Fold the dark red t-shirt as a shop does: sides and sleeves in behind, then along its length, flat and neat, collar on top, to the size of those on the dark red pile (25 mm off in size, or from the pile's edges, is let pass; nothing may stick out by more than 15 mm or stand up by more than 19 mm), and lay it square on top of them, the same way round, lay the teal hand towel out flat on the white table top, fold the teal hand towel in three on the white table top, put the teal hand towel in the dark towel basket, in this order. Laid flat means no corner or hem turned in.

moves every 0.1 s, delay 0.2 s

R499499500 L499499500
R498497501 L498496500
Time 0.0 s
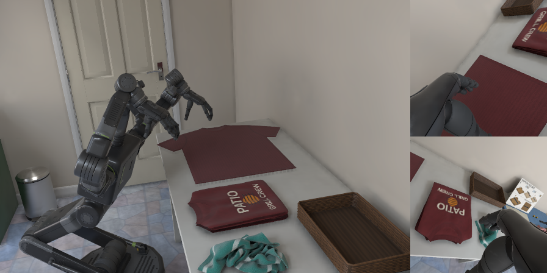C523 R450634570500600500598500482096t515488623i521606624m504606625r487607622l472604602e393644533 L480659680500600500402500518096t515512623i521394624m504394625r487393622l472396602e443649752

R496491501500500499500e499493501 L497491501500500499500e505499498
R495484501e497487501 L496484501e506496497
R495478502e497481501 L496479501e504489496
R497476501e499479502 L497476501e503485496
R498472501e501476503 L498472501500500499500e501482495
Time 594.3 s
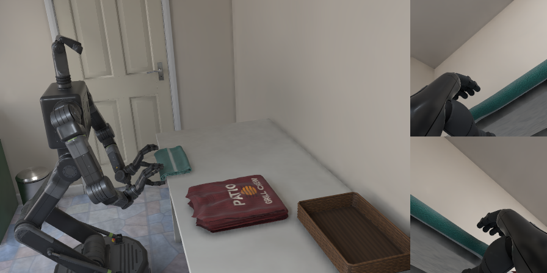C523 R431724663598502519502400500080t515499624i521594626m504594625r487595622l472596607e377700592 L419724717598501519499600500080t515501624i521406626m504405626r488405621l472404607e340702763

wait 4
R500499500t500506501i500497500m500495500r500496500l500496502 L500499500500500501500t500494500i500504500m500504500r500506500l500504502
R500498500 L500498500
R500497500t500505500i500497500m500495500r500496500 L500497500t500494500i500504500m500504500r500505500
R500497500500500501500t500503500i500497500m500495500r500496500l500496501 L500497501t500495500i500504500m500505500r500505500l500504501
R500497500i500497500m500495500r500496500l500493501 L500497501t500495500i500504500m500505500r500505500l500507501
R500497500t500503500i500497500m500495500r500495500l500493501 L501497500t500495500i500504500m500505500r500505500
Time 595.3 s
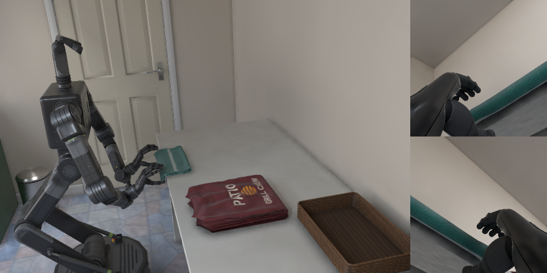C523 R431723663598502519502400500071t515505625i521592626m504589625r487591622l472592608e377700592 L419723717598502519498600500071t515495624i521410626m504409626r488411621l472408608e340702763

R501497500i500497500m500495500r500495500l500495500 L501497500500500501500t500495500i500504500m500505500r500505500l500505500
R501497500t500503500i500497500m500495500r500495500l500496500 L501497500t500495500i500504500m500505500r500505500l500505500
R501497500t500503500i500497500m500495500r500495500l500496500 L500497500t500496500i500505500m500505500r500505500
R500497500t500503500i500497500m500495500r500495500l500495500 Lt500496500i500504500m500505500r500505500l500505500
R500497499t500504500i500497500m500495500r500495500l500496500 L500498500t500496500i500505500m500506500r500505500l500505500e503498502
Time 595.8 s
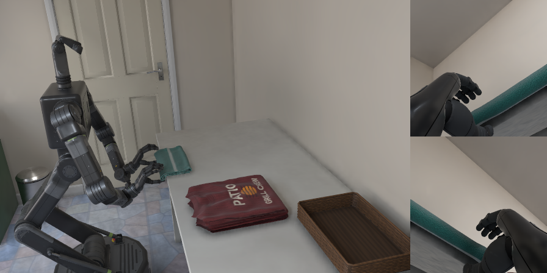C523 R431722663598503519503400500061t515508625i521587626m504582625r487584622l472583609e377700591 L419722718598503519497600500057t515488624i521416626m504417626r488419621l472417609e340701765

R500497499t500504500i500497500m500495500r500495500l500496500 L501497500t500496500i500505500m500506500r500505500l500505500
R501497500500500501500t500504500i500496500m500495500r500495500l500495500 L501497500t500496500i500505500m500506500r500505500l500505500
Rt500504500i500496500m500495500r500495500 L501497500500500501500t500496500i500505500m500506500r500505500l500505500
R500497500t500504500i500496500m500495500r500494500l500495500 L500497501t500496500i500506500m500506500r500505500l500505500
R500497500t500505500i500495500m500495500r500494500l500495500 L500497501t500496500i500506500m500506500r500505500l500505500
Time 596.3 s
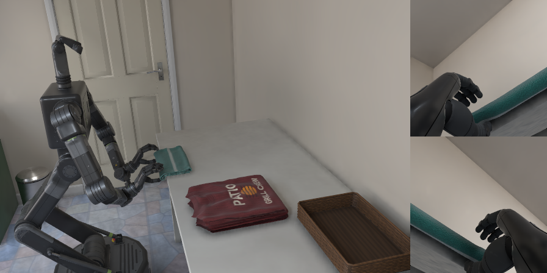C523 R431720663598503519503400500048t515514625i521582626m504573625r487575622l472575609e377699589 L419721717598503519497600500042t515482624i521424626m504426626r488427621l472426609e340700766

R500497500t500505500i500495500m500495500r500494500l500495500 L500497500t500496500i500506500m500506500r500505500l501505500
Rt500505500i500494500m500495500r500494500l500495500 Lt500496500i500506500m500506500r500505500l501505500
R500498500t500505500i500494500m500495500r500494500l500495500 L501498500t500496500i500506500m500506500r500505500l500505500
Rt500506500i500494500m500495500r500494500l500494500 Lt500496500i500506500m500506500r500505500l500505500
Rt500506500i500493500m500495500r500494500l501494500 Lt500495500i500506500m500506500r500505500l500505500
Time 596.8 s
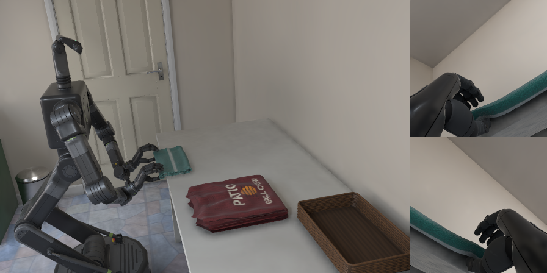C523 R431719663598503519503400500036t515520625i521575626m504566626r487567622l472568609e377699589 L419719718598504519496600500029t515477624i521432626m504435626r488434621l473433609e340700766

R501500500t500506500i500493500m500495500r500494500l501494500 Lt500495500i500506500m500506499r500505500l500505500
Rt500506500i500493500m500494500r500494500l500494500 Lt499495500i500506500m500506499r500505500l500505500
Rt500506500i500493500m500494500r500494500l500495500 Lt499495500i500506500m500506500r500505500l500505500
Rt500506500i500493500m500494500r500494500l500494500 Lt500495500i500507500m500505500r500505500l500506500
Rt500506499i500493499m500494499r500494500l500494500 Lt500494500i500507500m500506500r500505500l500506500
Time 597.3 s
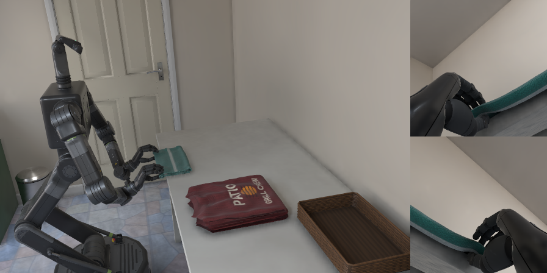C523 R431719663598503519503400500016t515529625i521563626m504558626r487557622l472558609e377699589 L419719718598504519496600500012t515470624i521442626m504445625r488442622l472441609e340700767

Rt500507499i500493499m500494499r500494499l500494500 Lt500493499i500508498m500507499r500505500l500506500
Rt500507499i500493499m500493499r500495499l500495500 Lt500494499i500508498r500505500l501505500
Rt500505500m500493499 Lt501483495i499510497m500506497r500505500
Rt500502499i500494499m500497498 Lt503471490i498514494m501508495r500504500
Ri500494499m500498498 Lt504462484i497519491m501511494
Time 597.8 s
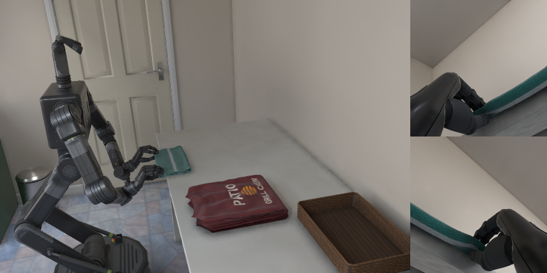C523 R431719663598503519503400500007t515533625i521556626m504553627r487549622l472550610e377699589 L419719718598504519496600500006t515470626i521449626m504449627r488449622l472449610e340700766

Ri500494499
Ri500494499
Rt501512497i500496498m500496498 Li497520491
Rt502524493i499491496m501493497 Lt504465484
Rt504535486i498486493m501490495 Lt504464484m502512494
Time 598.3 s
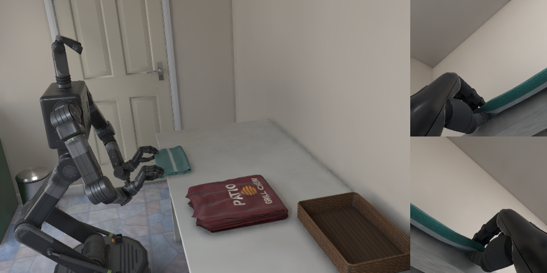C523 R431719663598503519503400500007t515530625i521551626m504552626r487547621l472549610e377699589 L419719718598504519496600500003t515467625i522449626m503449627r487452622l473451609e340700766

Rt504538484i498484492m501489494
hold
R501499500499500501500 L501500500499500501500i497521490
R501498500499500502500 L501498500499500502500
R501496500499500503500m501487494 L502496501499500503500
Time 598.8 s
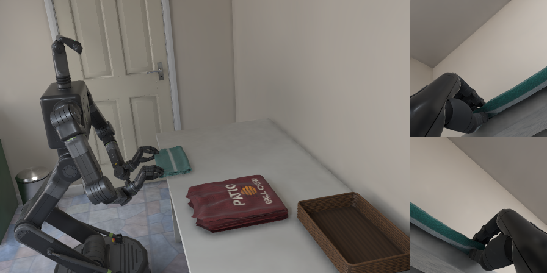C523 R431719663598503519503400500003t515534625i521551626m504552626r487547621l472549610e377699588 L419719718598504519496600500002t515467625i522449626m501450626r488452622l473451609e340700766

R502494500499500505500 L503494501499500505500
R503492501499500507500m500487494 L505492501499500507500
R504489501499500509500 L506490501499500508500
R505488501498500509500 L507488501498500509500
R506487501498500509500 L508487502498501510500
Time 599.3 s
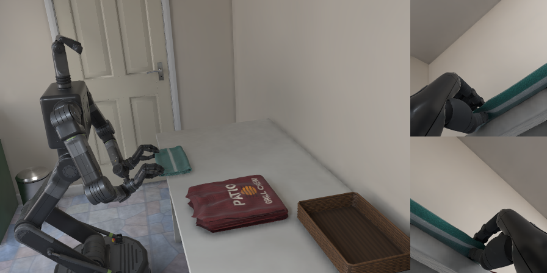C523 R431717663598511519511401502003t516534625i521551626m507553627r487547621l472549610e378697586 L420717718597511519489599498002t515466625i521449626m501450626r488453622l473451609e339699769

R507487501498500510500e506491489 L508487502498501510500
R508487502498500510500 L509487502498500510500
R509487502498500510500 L510487502498500510500
R511487501499500510500 L511487502499500510500
R512487501499500510500 L511487502499500510500
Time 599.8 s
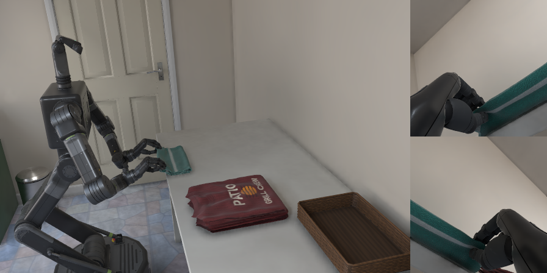C523 R434712664594529518528404506003t515534625i521551626m504552627r487547621l472549610e380693580 L423712719594529518472596494002t515467625i521449626m501450626r488453622l473451609e339695775

R512487502498500510500 L512488502498500510500
R512487503498500510500 L513487502498500510500
R514487502498500510500 L513486502498500510500e510492506
R514486502498500510500 L513486502498500510500
R514486502498500510500 L514486503498500510500
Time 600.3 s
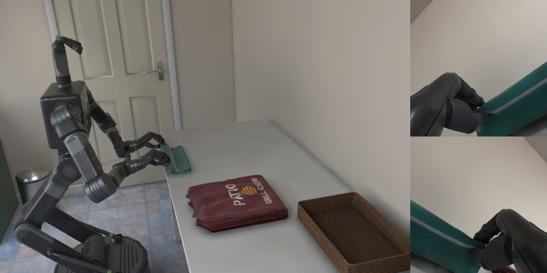C523 R440706665587546517545411509003t515534625i521551626m504552627r487547621l472549610e383689577 L429706720587546517455589491002t515467625i521449626m502450626r488453622l473451609e340692779

R515485503498500510500 L515486503499500510500
R515485503499500510500e516490501 L515485503499500510500
R515483503499500510500 L514484502498500510500
R516483502498500509500 L515483503498500509500
R516483502498500509500 L516482503498500508500
